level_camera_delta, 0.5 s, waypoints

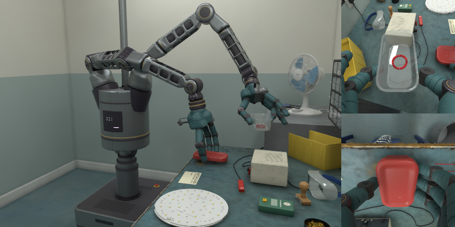R 177 457 1346, 19 98 -6, 35 -1 94, 91, tips 0 -62 232, 37 57 234, 0 57 235, -37 57 235. L 463 300 1415, -3 66 -75, -98 12 14, 71, tips 0 51 232, 37 -124 233, 0 -48 234, -37 -125 232. Camera 1257, 0 18 98, 100 1 0

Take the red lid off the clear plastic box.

R500507500499501499501t500499500i500501500m500502500r500501500 L528472504507458499485t500475493i500500500m500539488
